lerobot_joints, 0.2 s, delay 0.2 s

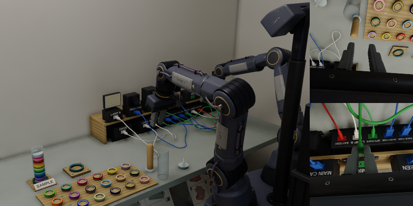R joints -5 30 -9 80 -18 35 3, 650 -264 938, 57 2 -82, -3 100 1, 9. L joints -1 -18 4 108 -20 74 4, 338 289 1047, 31 -1 -95, 1 100 0, 25. Torso joints 398. Base. Camera -702 1105 1593, 74 -58 -34, -61 -79 0
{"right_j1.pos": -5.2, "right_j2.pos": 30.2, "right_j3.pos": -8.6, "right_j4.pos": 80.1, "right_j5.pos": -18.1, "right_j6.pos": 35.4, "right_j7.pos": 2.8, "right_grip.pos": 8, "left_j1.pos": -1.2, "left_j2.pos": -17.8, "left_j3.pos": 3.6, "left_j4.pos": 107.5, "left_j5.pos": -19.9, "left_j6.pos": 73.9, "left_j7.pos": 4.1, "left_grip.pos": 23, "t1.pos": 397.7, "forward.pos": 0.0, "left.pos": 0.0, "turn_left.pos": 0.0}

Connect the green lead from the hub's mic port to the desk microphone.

{"right_j1.pos": -3.8, "right_j2.pos": 36.6, "right_j3.pos": -8.3, "right_j4.pos": 70.6, "right_j5.pos": -17.0, "right_j6.pos": 37.8, "right_j7.pos": 2.5, "right_grip.pos": 0, "left_j1.pos": -1.2, "left_j2.pos": -17.9, "left_j3.pos": 3.6, "left_j4.pos": 107.6, "left_j5.pos": -19.9, "left_j6.pos": 73.9, "left_j7.pos": 4.0, "left_grip.pos": 23, "t1.pos": 397.7, "forward.pos": 0.0, "left.pos": 0.0, "turn_left.pos": 0.0}
